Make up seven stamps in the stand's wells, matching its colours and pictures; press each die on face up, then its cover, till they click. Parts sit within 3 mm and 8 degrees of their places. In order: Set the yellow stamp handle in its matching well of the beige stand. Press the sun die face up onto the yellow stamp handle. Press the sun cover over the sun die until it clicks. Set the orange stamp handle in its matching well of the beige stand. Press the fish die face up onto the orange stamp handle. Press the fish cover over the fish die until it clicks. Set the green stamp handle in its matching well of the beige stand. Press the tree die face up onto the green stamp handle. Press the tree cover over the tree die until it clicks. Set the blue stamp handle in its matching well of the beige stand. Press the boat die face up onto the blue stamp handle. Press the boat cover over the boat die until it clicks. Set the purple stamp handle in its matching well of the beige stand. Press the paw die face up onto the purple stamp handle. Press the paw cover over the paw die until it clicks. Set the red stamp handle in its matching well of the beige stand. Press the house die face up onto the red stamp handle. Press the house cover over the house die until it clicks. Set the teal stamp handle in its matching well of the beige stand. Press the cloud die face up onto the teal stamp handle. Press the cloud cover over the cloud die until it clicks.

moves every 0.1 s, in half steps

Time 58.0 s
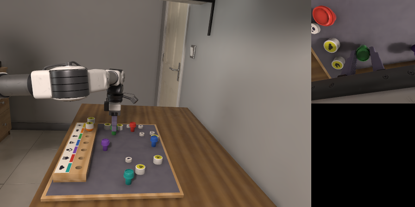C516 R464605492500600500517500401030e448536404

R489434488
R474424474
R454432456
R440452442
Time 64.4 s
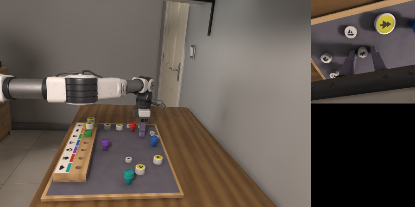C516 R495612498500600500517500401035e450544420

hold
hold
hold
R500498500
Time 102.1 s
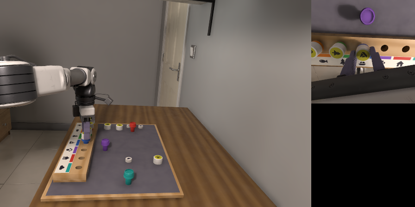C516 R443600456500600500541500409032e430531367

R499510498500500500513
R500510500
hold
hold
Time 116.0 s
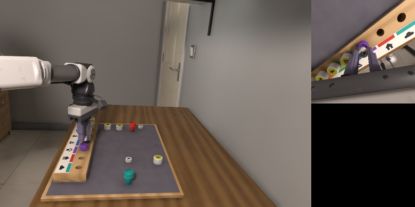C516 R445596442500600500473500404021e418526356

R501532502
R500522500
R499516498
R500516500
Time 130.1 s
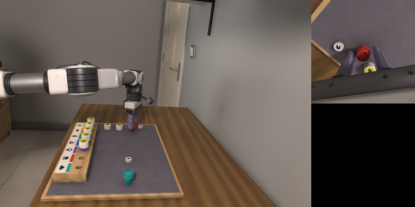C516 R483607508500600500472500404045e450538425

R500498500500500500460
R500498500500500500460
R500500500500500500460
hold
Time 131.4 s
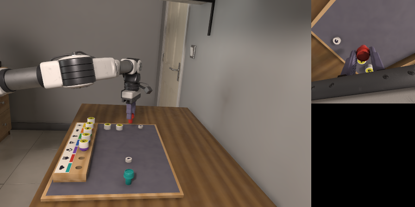C516 R480593500501600500473500404030e448530415

R457472398
R455486395
R454496393
R454502393
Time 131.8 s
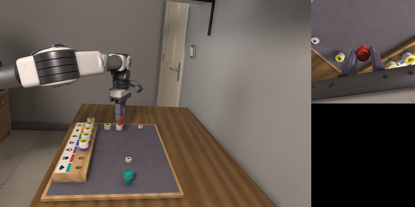C516 R472588482501600500473501404030e442525393

R456502392
R456502392
R456502392
R456502392
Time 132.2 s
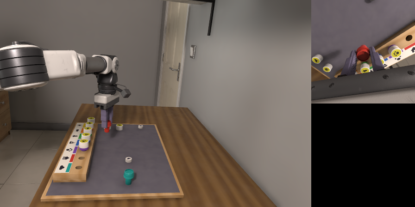C516 R462588460501600500473501404030e431524372

R456500392
R454500393
R458502402
R464502415
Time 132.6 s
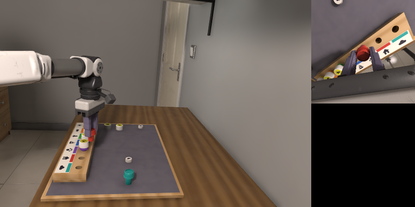C516 R451588436501600501472501404030e415524354

R475502440
R483500463498500501500
R493500483
hold
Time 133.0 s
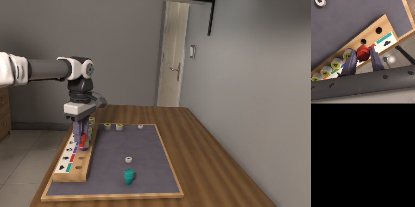C516 R447589427500600500473500404030e406525347

hold
hold
R501520502e504502502
R501542502e508512501
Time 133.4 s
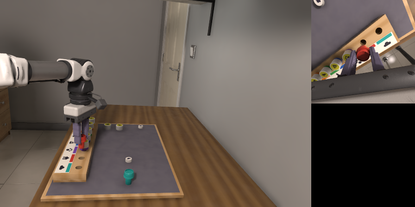C516 R447591427500600500472500404030e406525347

R501552502e510518500
R501546502
R500534500
R502524499
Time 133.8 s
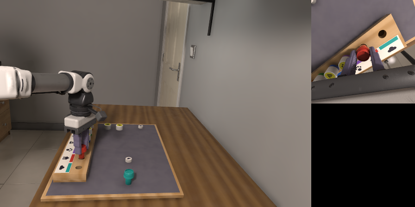C516 R447600427500600500472500404030e408529347

R500522500
R500524500
R500522500
R500516500
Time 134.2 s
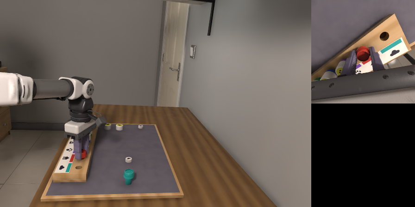C516 R447604427500600500472500404030e409531347

R500508500
hold
hold
R500502500500500500514
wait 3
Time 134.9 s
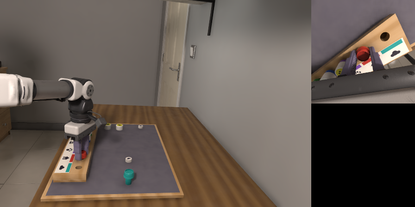C516 R447605427500600500472500404030e409532347

hold
hold
R500490500
R500474500
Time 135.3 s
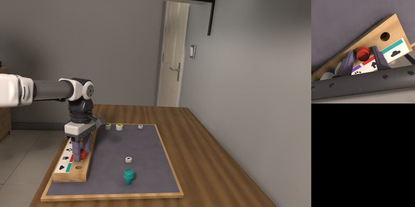C516 R447604427500600500473500404044e409531347

R508458514500500500491
R519448541
R531456571
R541478593
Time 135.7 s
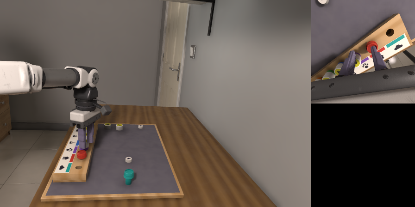C516 R451595435500600500473500404035e415527353

R547496604
R548502606
R548504606
R548506606
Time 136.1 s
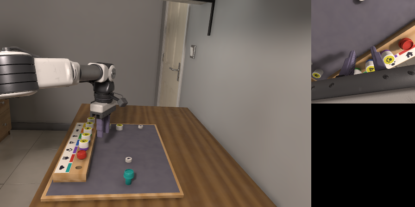C516 R461595456500600500473500404035e432527371

R548508606
R548508606
R548506606
R548506606
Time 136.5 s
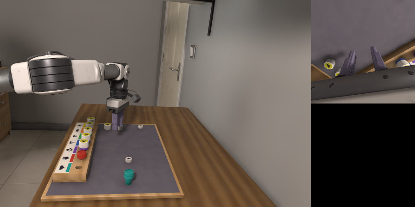C516 R471596477500600499472499404035e443529393

R549506605
R549508605
R549508605
R549508605
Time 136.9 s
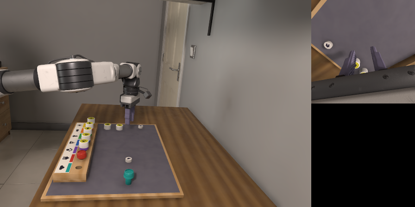C516 R481598499499600499472499404035e449533416

R548506599
R542506590
R535504571
R525504549
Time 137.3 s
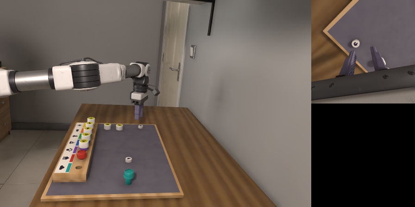C516 R490599517499600499473499404035e448537438

R515504524
R506502508502500499500
R503500500
hold
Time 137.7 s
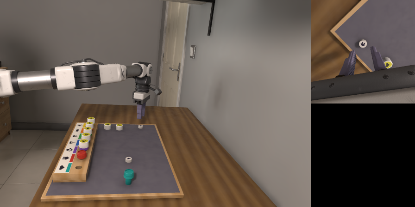C516 R492600520500600500473500404035e447538442

hold
R502512499
R503528500
R503548500
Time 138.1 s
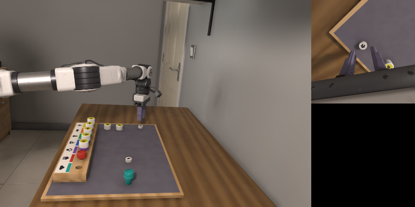C516 R492603520500600500472500404035e447539442

R500558500
R500550500
R502532499
R500516500
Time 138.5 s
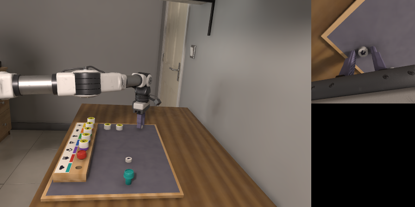C516 R492612520500600500472500404035e448544442

hold
R500500500
R500498500500500500465
hold
R500500500
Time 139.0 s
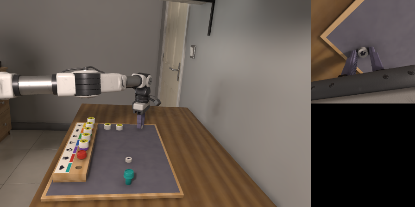C516 R492612520500600500472500404029e448545442

hold
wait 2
R500498500
R499484498
R498464494
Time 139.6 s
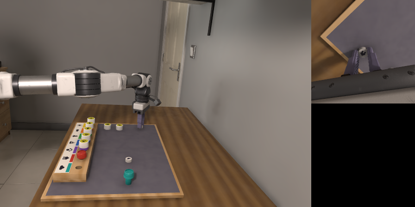C516 R492611520500600500472500404021e448544442

R491436477
R479420456
R468428430
R458450410
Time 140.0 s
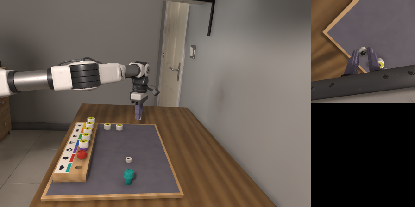C516 R488597512501600500473500404021e449535431

R452474397
R451488393
R450498391
R450502391
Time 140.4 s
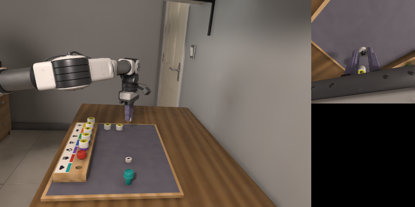C516 R478593491501600500472501404021e447530406

R450502391
R450500391
R449502389
R450502391
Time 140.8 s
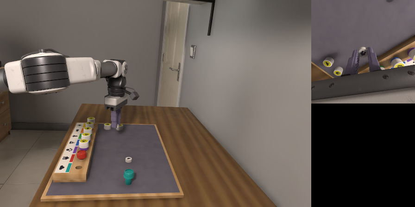C516 R467593469501600500472501404021e439528383

R450502391
R450502391
R450502391
R451502393
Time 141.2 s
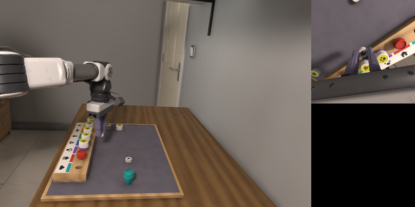C516 R457593447501600501472501404021e425527363

R454500400
R461500413498500501500
R472502436
R482502461
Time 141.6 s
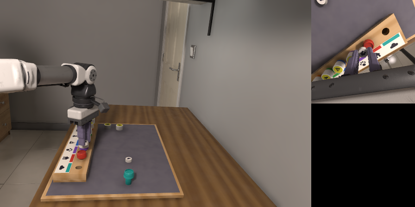C516 R448593429501600500472500404021e409527349

R492500481
hold
hold
hold
